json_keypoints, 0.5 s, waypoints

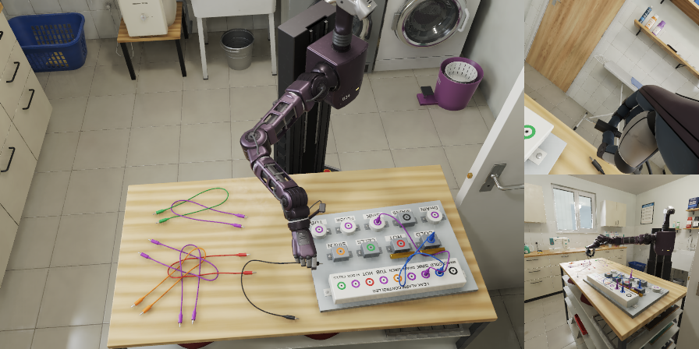R 497 -610 176, 31 -9 -95, 77 -56 30, 1, tips 15 29 90, 16 47 91, 5 38 53, -9 35 47, -18 35 43. Base. Camera 881 -1119 1427, -46 40 -79, 68 73 -3
{"arm": {"points": [460.0, -599.2, 289.7, 488.9, -603.7, 172.8, 505.0, -615.4, 179.1], "thumb": [15.5, 28.7, 90.0], "index": [15.5, 46.8, 91.4], "middle": [5.4, 37.6, 52.5], "ring": [-8.7, 35.4, 47.4], "little": [-18.0, 34.7, 42.9]}, "base": [0.0, 0.0, 0.000]}

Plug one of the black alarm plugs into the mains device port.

{"arm": {"points": [461.7, -589.0, 304.0, 490.9, -597.3, 187.5, 506.8, -607.6, 193.9], "thumb": [16.4, 36.7, 86.5], "index": [17.5, 39.8, 87.4], "middle": [5.4, 37.2, 52.9], "ring": [-9.0, 35.7, 47.2], "little": [-17.4, 34.0, 43.4]}, "base": [0.1, 0.0, 0.000]}
